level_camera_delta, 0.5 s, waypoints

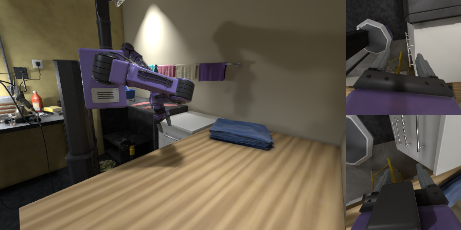R -48 352 988, 23 94 24, 67 -33 67, 70. L -128 263 1224, 0 100 -1, 90 1 44, 70. Base. Camera 1230, 0 26 97, 100 -1 0

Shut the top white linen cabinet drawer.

R496477473492500507500 L497498500500500500500 B500500500
